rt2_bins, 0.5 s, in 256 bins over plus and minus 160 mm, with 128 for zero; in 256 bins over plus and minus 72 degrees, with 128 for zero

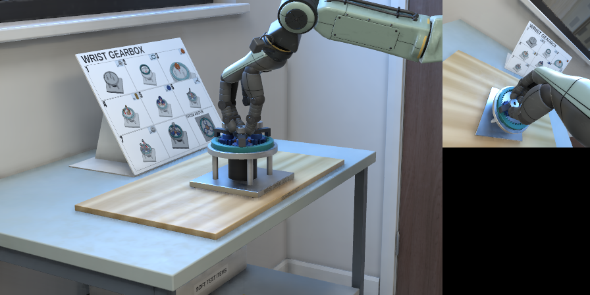R 455 150 145, 2 0 -100, 99 -14 2, 17, tips 19 38 148, 31 73 150, 8 73 149, -13 52 68. Camera -422 1288 451, 62 -75 -24, -78 -63 -2

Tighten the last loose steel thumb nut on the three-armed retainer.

0 129 129 128 128 128 57 252 128 129 128 128 128 128 128 128 128 128 128 128
